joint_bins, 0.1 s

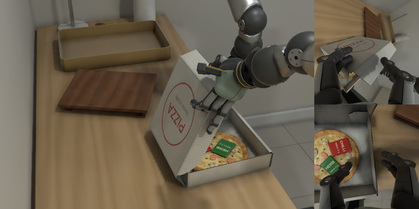R joints 106 18 -128 126 -65 -29 -80, 466 -119 79, 42 -7 -90, 6 -99 10, 71, tips 0 -45 145, 23 43 147, 0 44 147, -23 102 129. L joints 107 56 -110 120 -28 9 -126, 540 56 272, 26 -74 -62, -36 -67 65, 70, tips 0 45 145, 23 -42 146, 0 -43 146, -23 -100 131. Torso joints 792. Base. Camera 840 849 791, -18 -81 -56, -97 22 -1

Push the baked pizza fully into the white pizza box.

118 131 131 122 126 122 122 145 128 128 128 128 128 128 128 128 128 128 128 128 127 128 127 128 129 127 127 142 128 128 128 128 128 128 128 128 128 128 128 128 130 128 128 128
